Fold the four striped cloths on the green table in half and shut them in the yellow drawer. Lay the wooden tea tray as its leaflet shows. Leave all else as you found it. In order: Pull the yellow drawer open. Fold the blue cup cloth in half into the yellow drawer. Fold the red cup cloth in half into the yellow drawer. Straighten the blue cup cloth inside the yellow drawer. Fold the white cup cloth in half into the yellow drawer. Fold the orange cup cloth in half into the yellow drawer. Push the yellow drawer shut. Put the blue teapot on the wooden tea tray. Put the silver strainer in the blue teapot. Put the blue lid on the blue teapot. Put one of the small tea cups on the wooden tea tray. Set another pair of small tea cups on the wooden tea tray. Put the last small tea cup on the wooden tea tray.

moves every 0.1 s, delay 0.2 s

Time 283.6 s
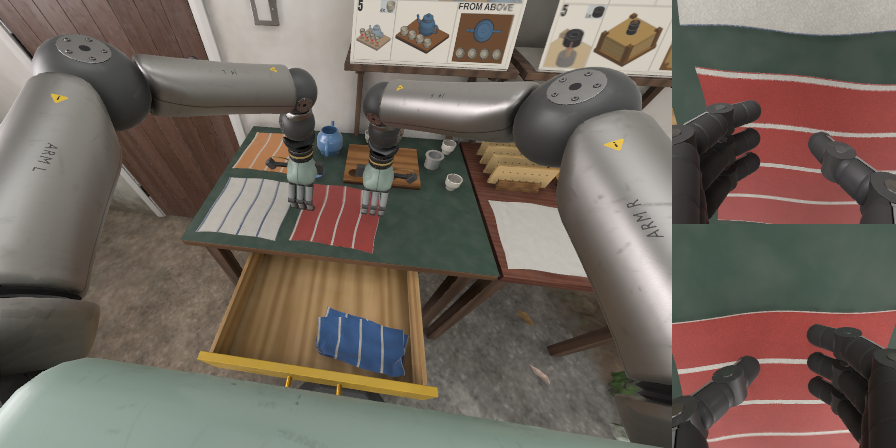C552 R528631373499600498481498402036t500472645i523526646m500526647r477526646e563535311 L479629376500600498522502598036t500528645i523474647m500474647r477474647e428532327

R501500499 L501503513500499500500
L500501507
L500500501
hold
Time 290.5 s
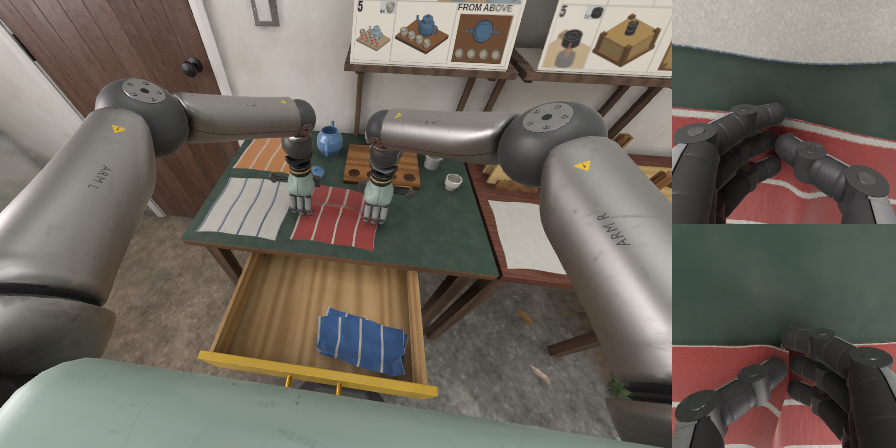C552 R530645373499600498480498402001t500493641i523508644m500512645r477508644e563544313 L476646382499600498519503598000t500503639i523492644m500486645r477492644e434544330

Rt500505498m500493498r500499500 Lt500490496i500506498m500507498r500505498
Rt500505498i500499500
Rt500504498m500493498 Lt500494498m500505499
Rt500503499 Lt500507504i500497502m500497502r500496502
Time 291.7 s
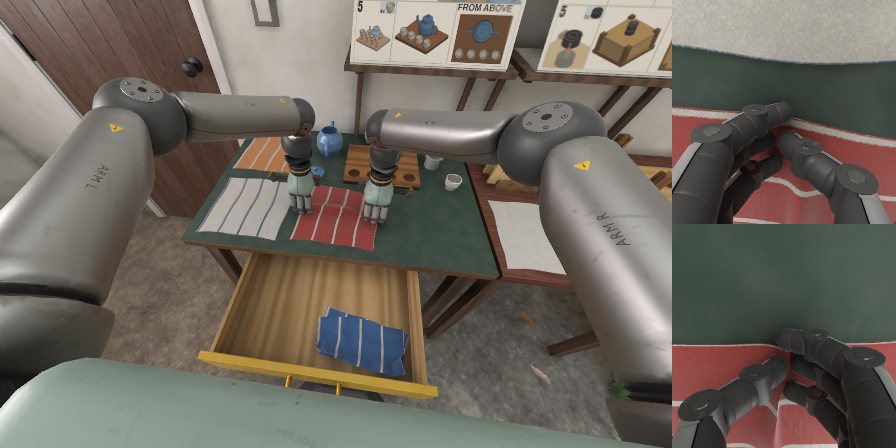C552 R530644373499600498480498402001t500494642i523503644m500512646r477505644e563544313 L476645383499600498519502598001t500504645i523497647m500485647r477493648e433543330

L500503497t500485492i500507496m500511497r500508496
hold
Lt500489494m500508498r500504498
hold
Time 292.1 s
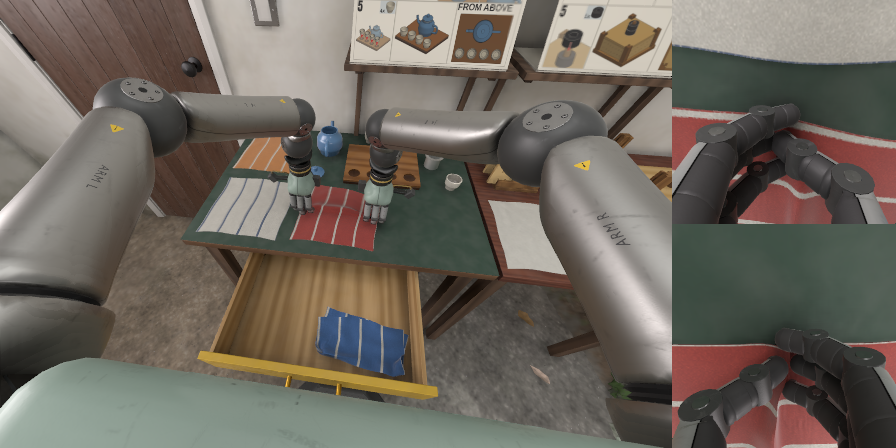C552 R530644373499600498480498402001t500494642i523503643m500513646r477504644e563544313 L476645383499600498519502598000t500499643i523503644m500488646r477501644e434543330

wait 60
L500500498
L500500497t500482488i500504498m500513495r500504498
L500499497t500474481i500509495m500519492r500509495
L500498498t500475481i500508495
L500497499t500489490i500496500m500513494r500496500
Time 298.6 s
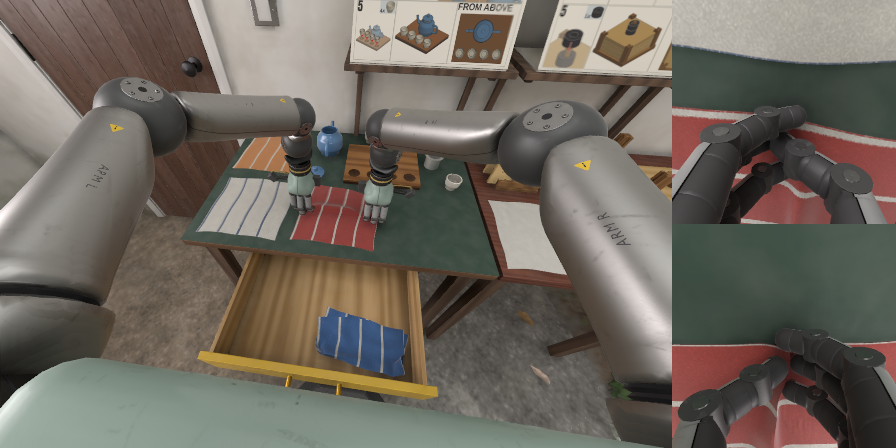C552 R530644373499600498480498402001t500494642i523503643m500513646r477504644e563543313 L476645382499600498519502598000t500497642i523507642m500486647r477505642e434543330

L500496499t500517502i500474506m500499498r500476506
L500495499t500535506i500467507m500490499r500469507
L501496499i500466505m500488499r500467505
L501496499t500529505i500478503
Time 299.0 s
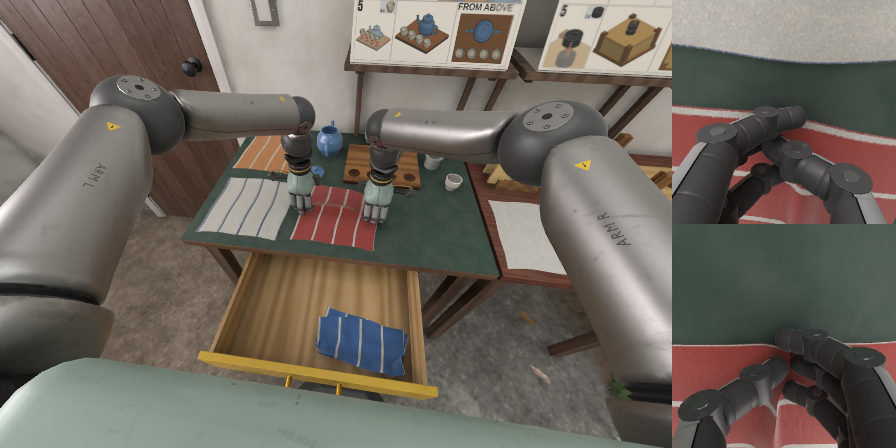C552 R530644373499600498480498402001t500494642i523503643m500513646r477504644e563543313 L476644382499600498519502598000t500497639i523500643m500483647r477499643e433542330

L502496499t500516502i500487501m500494500r500487501
L503497500t500509500
L503497499
L503497499
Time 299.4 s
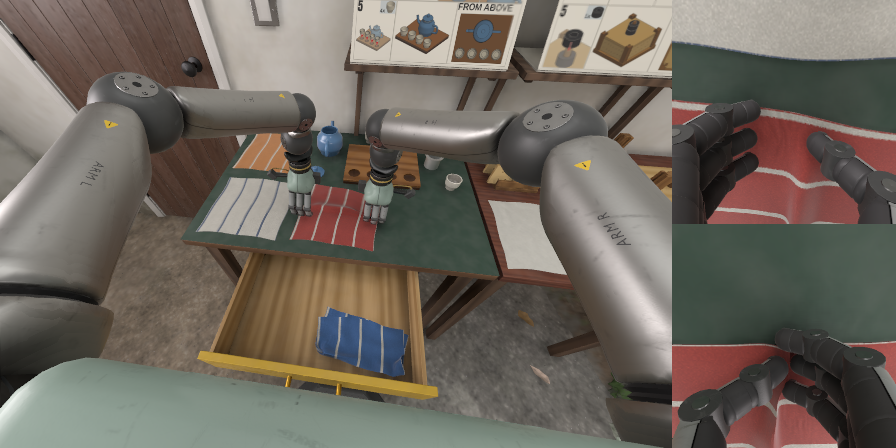C552 R530644373500600498480498402001t500494642i523503643m500513646r477504644e563543313 L476642382499600498519502598039t500528645i523473647m500472646r477472646e433542330

L503497499
L504498499
L503498499499501500500
hold
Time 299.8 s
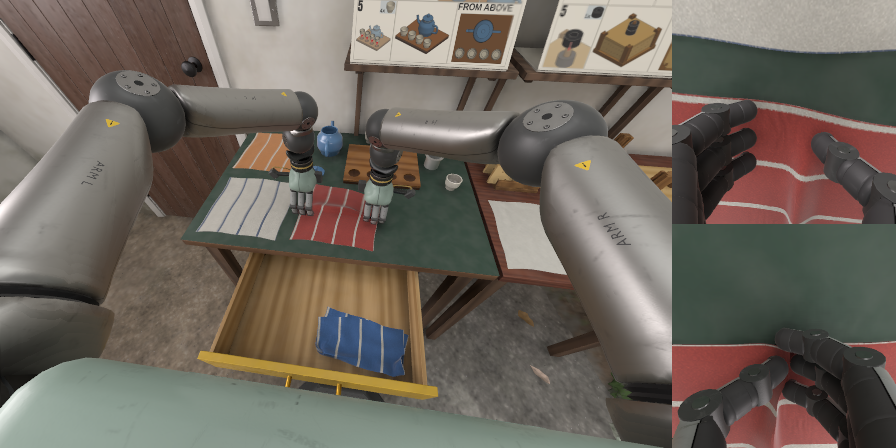C552 R530644373499600498480498402001t500494642i523503643m500513646r477504644e563543313 L477641382499600498519502598041t500530645i523471646m500471646r477471647e434541330

L501500499500500500500
hold
hold
L499501500500502500500t500502500i500498500m500498500r500498500
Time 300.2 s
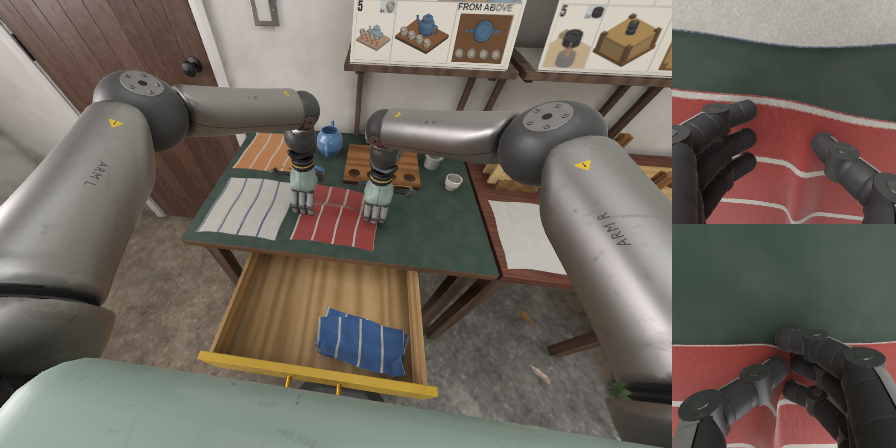C552 R530644373499600498480498402001t500494642i523503643m500513646r477504644e563543313 L478641382499600497520503598041t500530645i523471646m500471646r477471647e435541330

L498503500500504500500t500503500i500497500m500497500r500497500
L498504500500506499500i500497500r500497500
L498504501500506499500
L498504500500506500500
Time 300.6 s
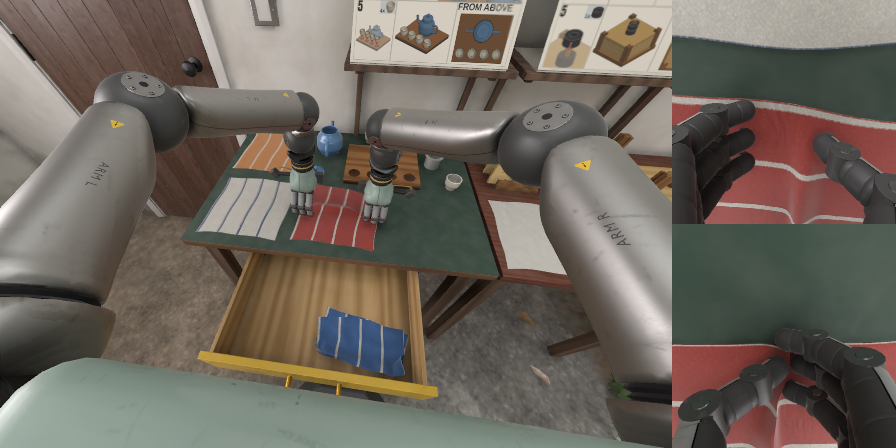C552 R530644373499600498480498402001t500494642i523503643m500513646r477504644e563543313 L477642382499600497523503597045t500532645i523470647m500470646r477470647e435541330

L499504500501505500500
hold
L499500499500501500500
hold
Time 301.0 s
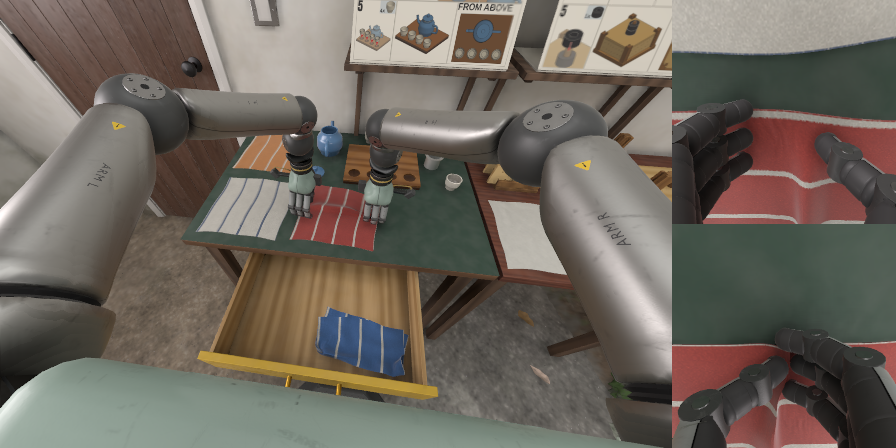C552 R530644373499600498480498402001t500494642i523503643m500513646r477504644e563543313 L477644383500600498531502595047t500533645i523468646m500469646r477468647e435542330

hold
L501500499
L501502499
L500503499
L500504499
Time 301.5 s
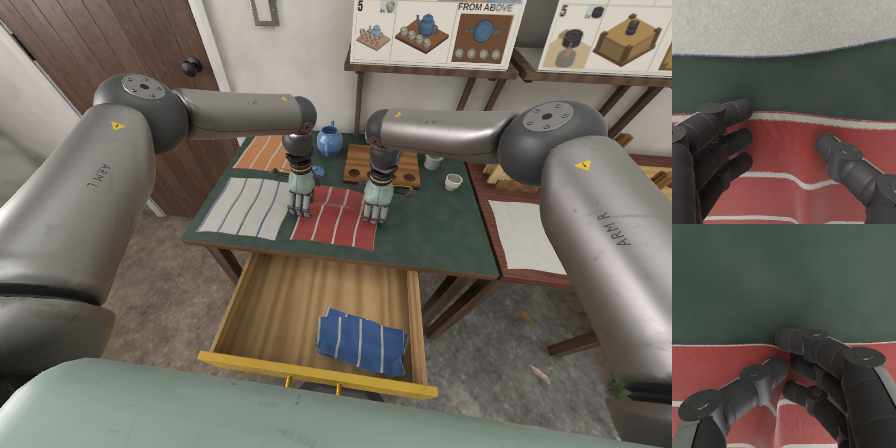C552 R530644373499600498480498402001t500494642i523503643m500513646r477504644e563543313 L477644383500600498532502595047t500533645i523468646m500469646r477468647e435542330

L500504499
L500505499
Lt500502501
hold
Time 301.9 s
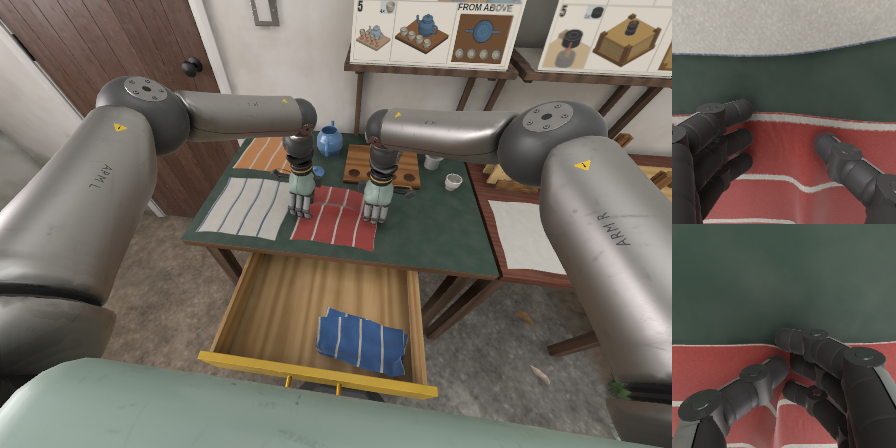C552 R530644373499600498480498402001t500494642i523503643m500512646r477504644e563544313 L477645383500600498532502595046t500532644i523468646m500468646r477468647e435543330

Lt500503501
hold
hold
Lt500504501m500500501
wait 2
Lt500498501i500503500m500503500r500503500
Lt500496501i500505500m500505500r500505500
hold
Lt500495500i500505500r500505500
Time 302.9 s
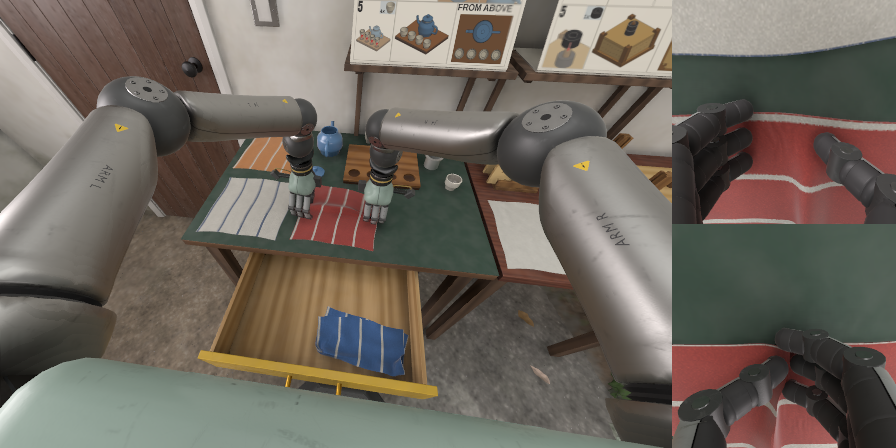C552 R530644373499600498480498402001t500494642i523503643m500512646r477504644e563544314 L477645384500600498532502595046t500532645i523469647m500468647r477469647e435543331

Lt500495500i500505500m500505500r500505500
Lt500499500i500505500m500505500r500505500
Li500505500m500501500r500505500
Li500505500r500505500
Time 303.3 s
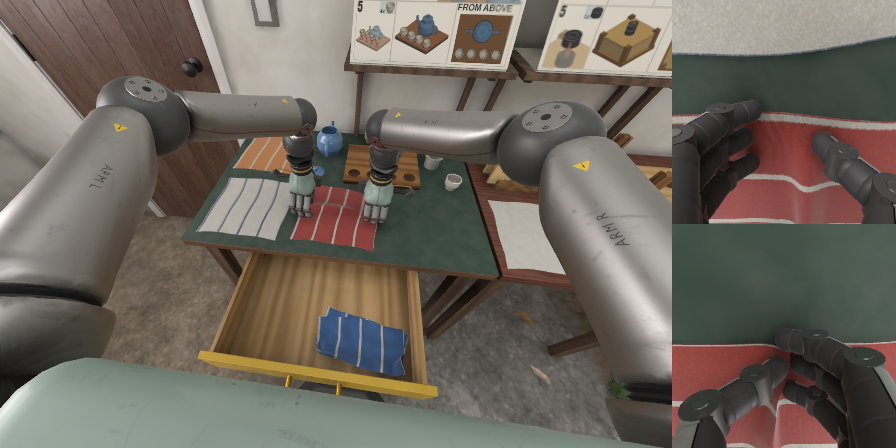C552 R530644373499600498480498402001t500494642i523503643m500512646r477504644e563544313 L477645384500600499532501595044t500530645i523475646m500469647r477475647e435543331

Li500505500r500505500
Li500505500r500505500
Li500505500r500505500
Li500505500r500505500
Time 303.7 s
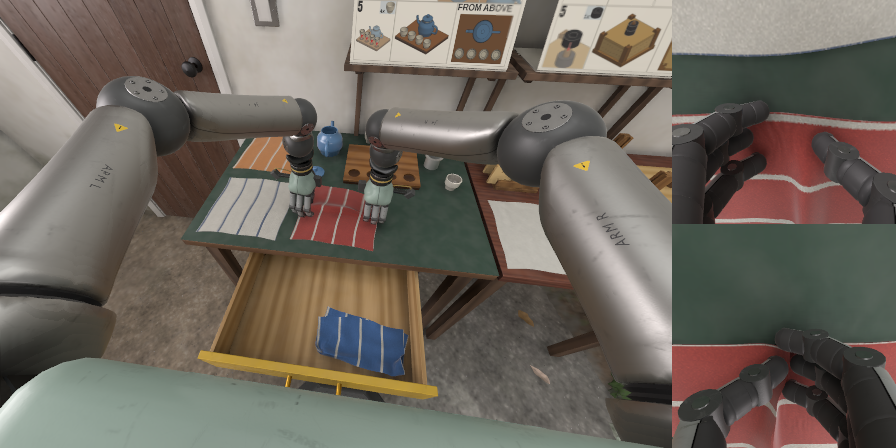C552 R530644373499600498480498402001t500494642i523503643m500512646r477504644e563544313 L477645384500600499532501595044t500531645i523481646m500469647r477480647e435543331

Li500505500r500505500
Li500505500r500505500
Li500505500r500505500
Li500505500r500505500
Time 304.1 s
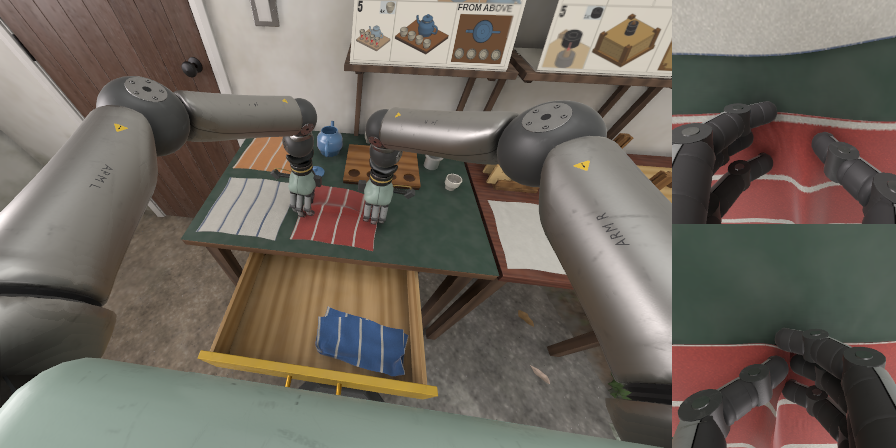C552 R530644373499600498480498402001t500494642i523503643m500512646r477504644e563544313 L477645384500600499532501595044t500531645i523486647m500469647r477486647e435543330

Li500505500r500505500
Li500505500r500505500
Li500505500r500506500
Li500505500r500506500
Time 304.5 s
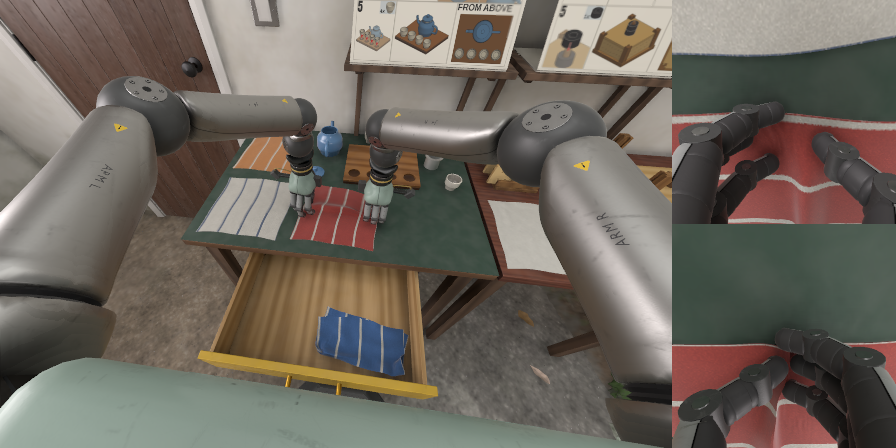C552 R530644373499600498480498402001t500494642i523503643m500512646r477504644e563544313 L477645384500600499532501595044t500531645i523492647m500469647r477491647e435543330

L499505498t500499500i500505500r500502499
Li500501500r500502499
Lt500490498i500503498m500505499r500506497
Lt500483495i500506496m500509498r500510496
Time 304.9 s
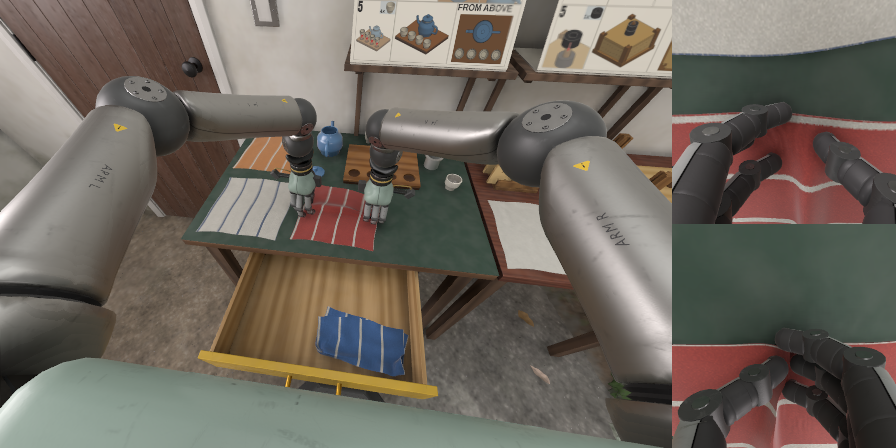C552 R530644373499600498480498402001t500494642i523503643m500512646r477504644e563544314 L477645384500600498532502595044t500532645i523497647m500470647r477492647e435543331

Lt500477493i500509495m500513497r500512495
Li500508496
L500503499t500485495i500507497m500512498r500507497
Li500506499m500512499r500505499
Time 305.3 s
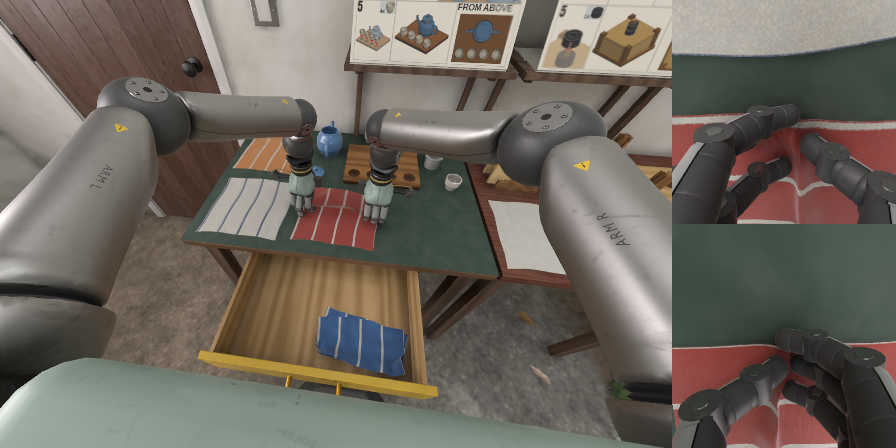C552 R530644373499600498480498402001t500494642i523503643m500512646r477504644e563544313 L477646383500600498532502595026t500517641i523503643m500473645r477502643e435543330

Lt500494499m500512499r500505500
Lm500512498
Lt500496500m500512498r500503499
Lm500511498
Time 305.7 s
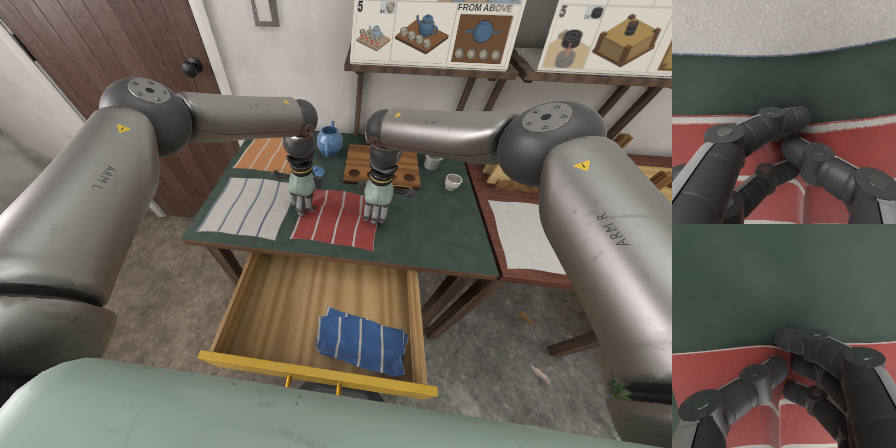C552 R530644373499600498480498402001t500494642i523503643m500512646r477504644e563544314 L477646383499600497532503595012t500507638i523509642m500477645r477507642e435543331

Lt500496499
Lt500496499m500510498
L500500500500500500500m500510498
hold
Lt500496498
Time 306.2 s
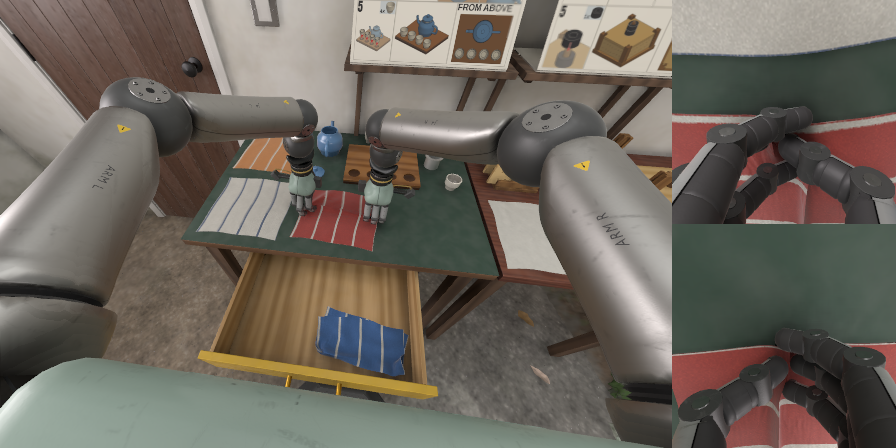C552 R530644373499600498480498402001t500494642i523503643m500512646r477504644e563544313 L477646383499600497532503595005t500505639i523510641m500482645r477508643e435543331

L499500500501500500500m500507498
hold
L499499500
hold
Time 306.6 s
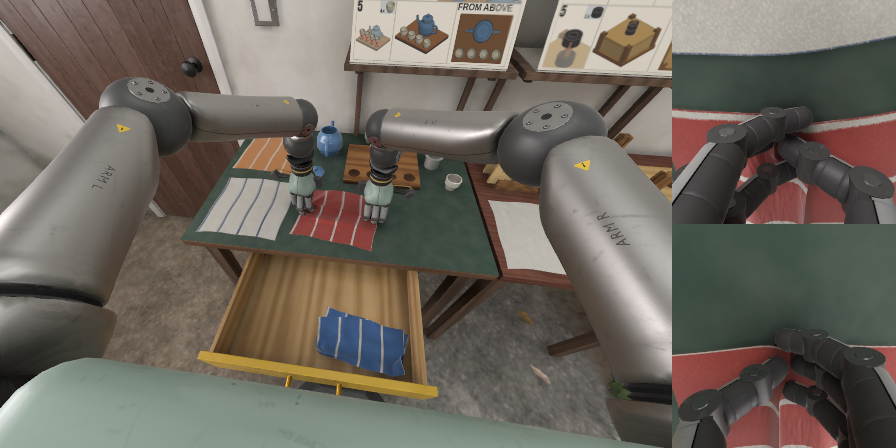C552 R530644373499600498480498402001t500494642i523503643m500513646r477504644e563543313 L477646383500600497532503595002t500505639i523510641m500485645r477508643e435543330

L500500500
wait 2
R500500499 L500496499500499500500
R500497499 L500493499501498500500
R500493498m500490497 L500490499501498500500
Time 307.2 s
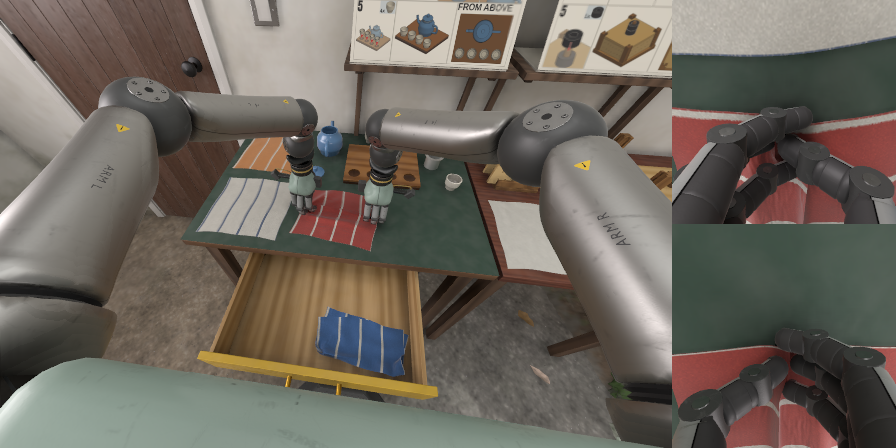C552 R530644373499600498480498402001t500494642i523503643m500513646r477504644e563543313 L477645383500600497532503595001t500505639i523510641m500486645r477508643e435543330

R500489498501500500500 L500488498501498500500
R500487498 L500487498501498500500
R500487498501500500500 L500487498501497500500
R500487498 L501487499500497500500
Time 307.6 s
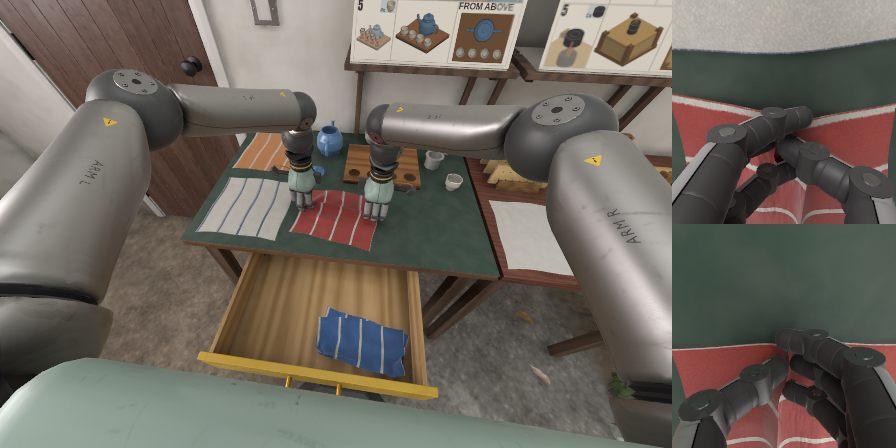C552 R530641373500600499480499402000t500494642i523503643m500512647r477504644e564541312 L477641383500600499529501596001t500505639i523510641m500486645r477508642e434541329

R500488498 L501487499500498500500
R500489499 L501488499501498500500
R500489499501500500500 L500488498501498500500
R500490499 L500490498500498500500
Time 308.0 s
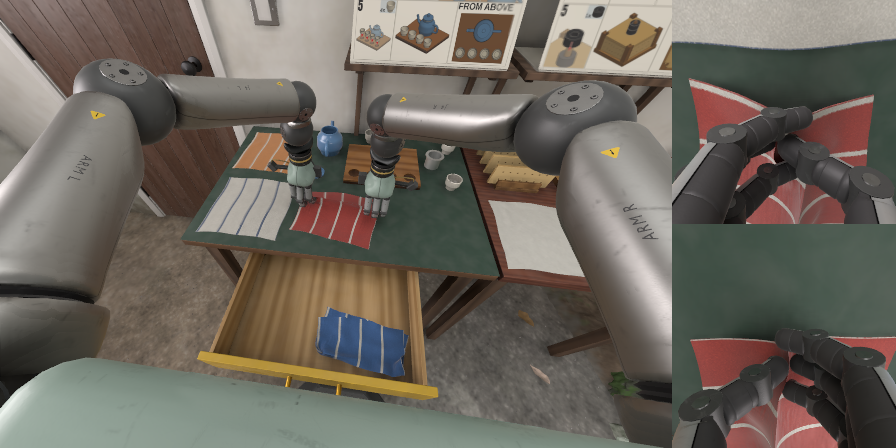C552 R530636372500600499480499402000t500494642i523503643m500512647r477504644e565538312 L477636383500600499525501597000t500505639i523510641m500487645r477508642e433538329

R500492498 L501491498500498500500
R500495498
R501498499
L500499499
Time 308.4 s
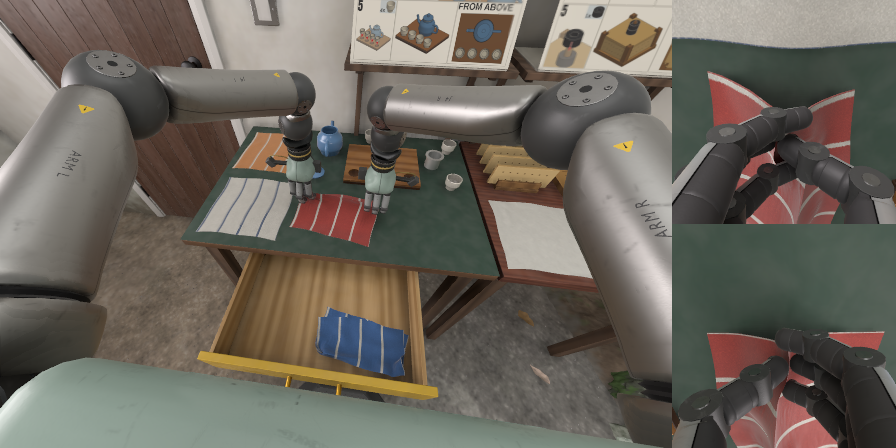C552 R529632373500600500480500402000t500494642i523503643m500512647r477504644e566536311 L477632383500600500522500597000t500505639i523510641m500487645r477509642e432536328

hold
hold
R500492498500499500500 L500493498
R500486498500498500500 L500486498500499500500
R500482498 L499482497500498500500
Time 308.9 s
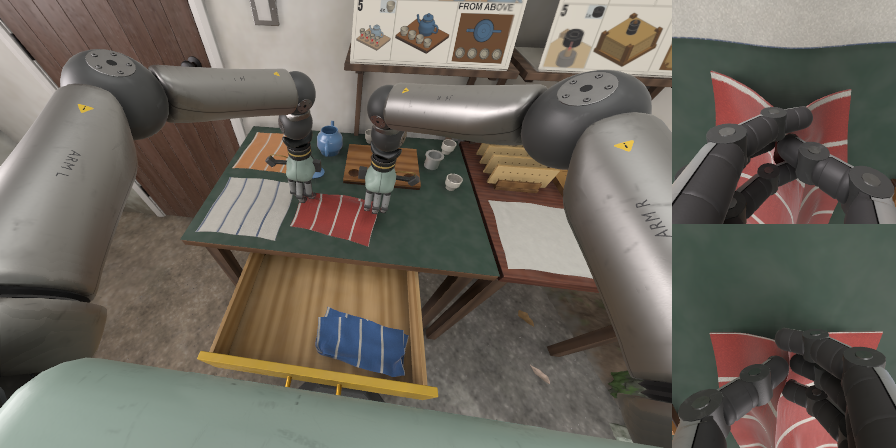C552 R529632373500600500480500402000t500494642i523503643m500512647r477504644e566535311 L477632383500600500522500597000t500505639i523510641m500487645r477509642e432535328

R500483498500498500500 L499483495500498500500
R499483499 L499483495500498500500
R498483498500498499500 L498484495500498500500
R498485498 L497486494e498490497
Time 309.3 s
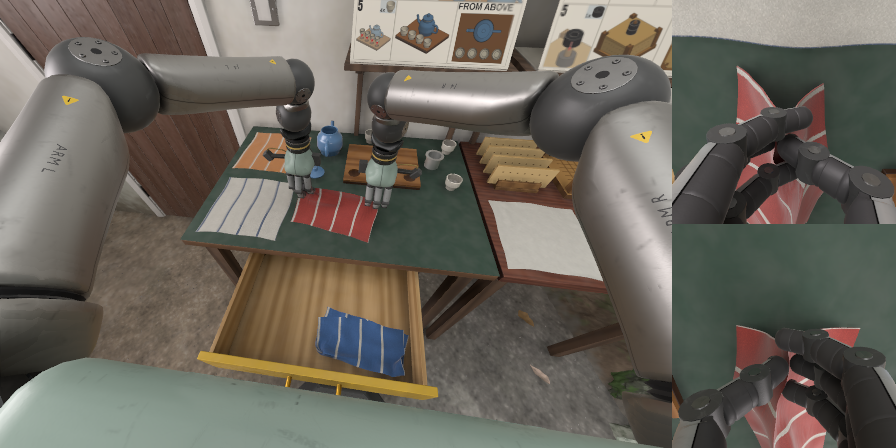C552 R529626372500600500483500401000t500494642i523503643m500512647r477504644e566532311 L477625382500600500520500598000t500505639i523510641m500487645r477509642e430532328

R497486497500498500500 L497486493500499500500e498488496
R495488493 L495487490e495487495
R493488490 L492488487e491489495
R491488486 L490489485
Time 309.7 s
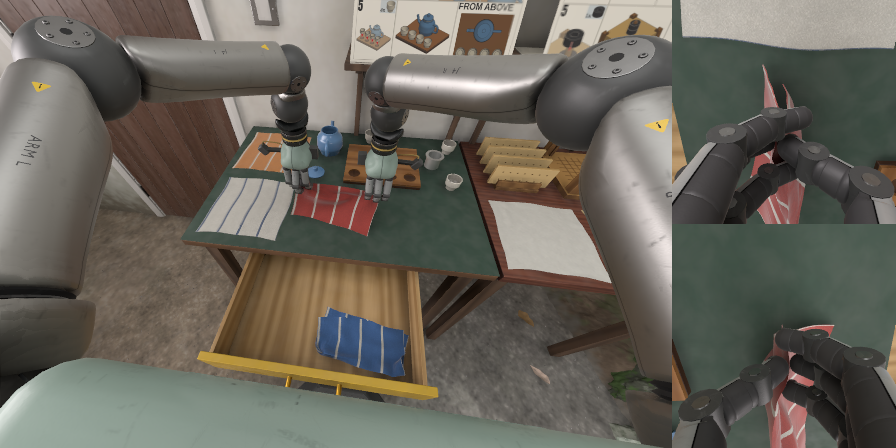C552 R528619372500600500486500401000t500494642i523503643m500512647r477504644e565528310 L476619380500600500518500598000t500505639i523510641m500487645r477509642e428527326

R488489482 L488490482
R486491479e502488495 L486490480
R486492478e499486495 L485492479
R486494477e500490496 L486494479
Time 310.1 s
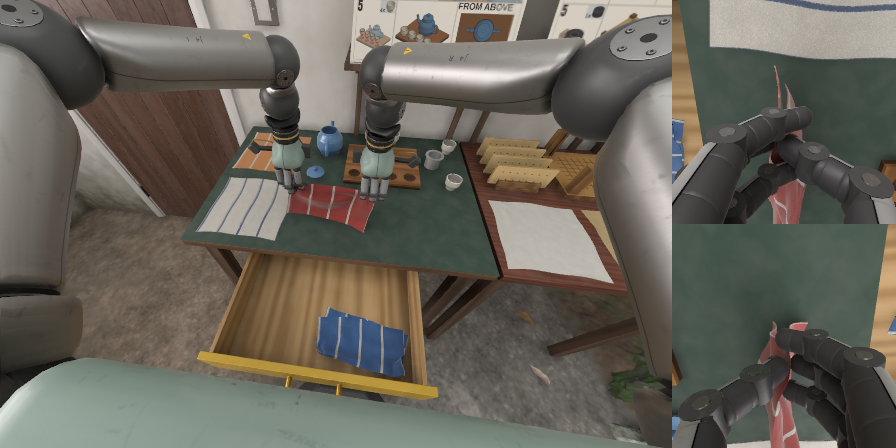C552 R524615367500600500486500401000t500494642i523503643m500512647r477504644e566524308 L471615374500600500518500598000t500505639i523510641m500487645r477509642e420522323

R486497477 L486497479e483493491
R487499478 L486499479e485490489
R487500477 L487499477e483493489
R487500476 L487500475
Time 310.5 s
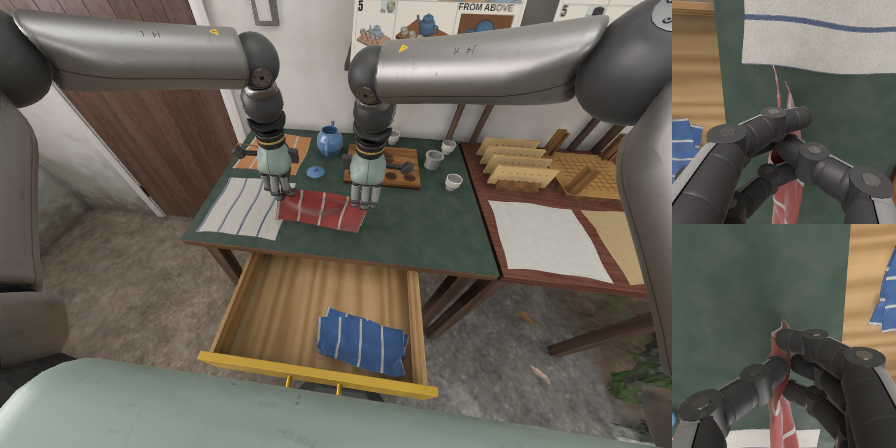C552 R517613358501600500486500401000t500494642i523503643m500512647r477504644e567519307 L465613366500600500518500598000t500505639i523510641m500487645r477509642e411520319

R486500475 L486501475
R486501475 L486502476
R487502476 L487501476
R488503477 L488501478
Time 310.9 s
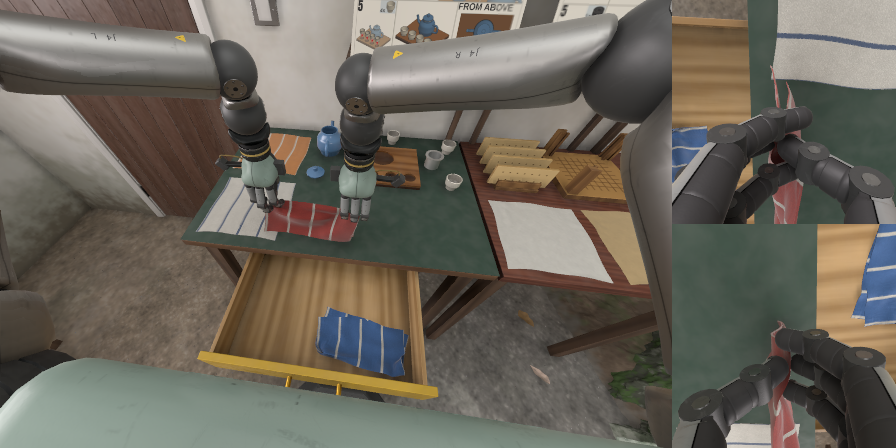C552 R511613348501600500486500401000t500494642i523503643m500512647r477504644e568518306 L458613356500600500518499598000t500505639i523510641m500487645r477509642e401518314

R490503479 L489502479
R491503482 L490503482
R493504484 L492504485
R494507487 L494508487
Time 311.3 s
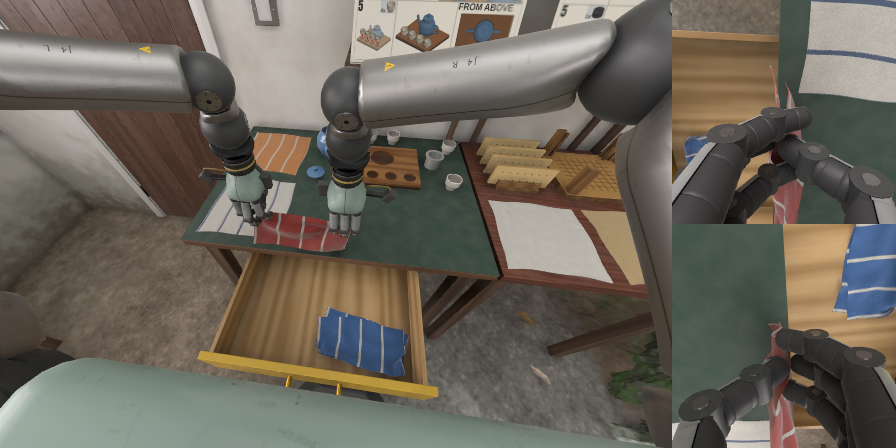C552 R505614339501600500486500401000t500494642i523503643m500512647r477504644e567519307 L453614347500600500518500598000t500505639i523510641m500487645r477509642e393519309

R495512489 L495512489e495504498
R495517490 L495517491
R496521491 L496520491
R497523492 L497523492
